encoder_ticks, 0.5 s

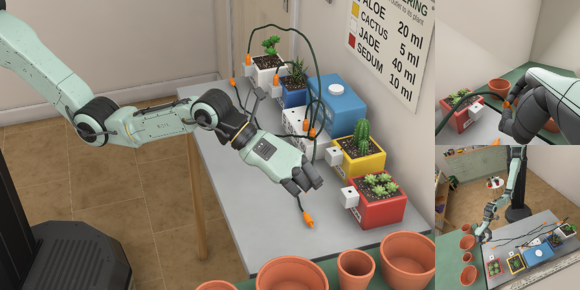R joints 23 45 72 -3 -58 40, 874 -301 139, 55 13 -83, 56 -80 24, 3, tips 22 40 129, 24 69 131, 8 54 76, -14 52 68. Torso joints 532. Camera 792 -1160 907, -10 79 -61, 99 9 -5
2304,2563,2866,2009,1386,2501,3,22,40,129,24,69,131,8,54,76,-14,52,68,532

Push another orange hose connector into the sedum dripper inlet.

2264,2565,2808,1920,1448,2894,0,25,60,119,28,49,118,8,54,76,-14,52,68,532
